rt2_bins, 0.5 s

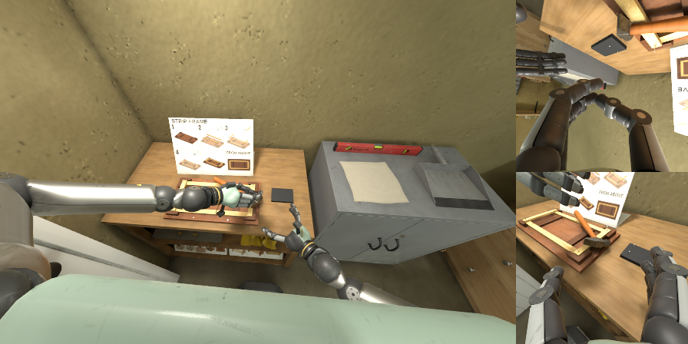R 407 -56 108, 74 56 -38, 63 -78 7, 119, tips 0 -70 147, 23 77 146, 0 67 148, -23 76 146. L 481 58 188, 48 -70 -52, 78 62 -12, 0, tips 0 -1 138, 23 -7 145, 0 -13 144, -23 -31 147. Base. Head 5 52. Camera 128 7 766, 62 5 -79, 8 -100 0

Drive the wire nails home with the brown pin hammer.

0 128 128 128 128 128 128 25 128 133 127 128 121 128 128 122 127 128 121 127 124 133 127 127 115 123 209 128 149 135 128 117 129 128 116 132 128 72 115 128 128 128 128 128
